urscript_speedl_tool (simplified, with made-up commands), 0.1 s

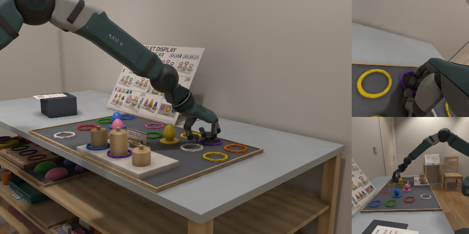R 77 322 1070, -2 96 27, 100 0 10, 6, tips 17 32 106, 18 62 108, 6 43 74. Base. Camera 1135, 0 23 97, 100 0 0

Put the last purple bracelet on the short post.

speedl(in_tool([-0.008, 0.000, 0.029, 0.00, 0.00, 0.00]), a=5)
rq_move(241)
set_thumb([0.000, 0.000, 0.000])
set_index([0.000, 0.000, 0.000])
set_middle([0.000, 0.000, 0.000])
set_base([0.000, 0.000, 0.00])
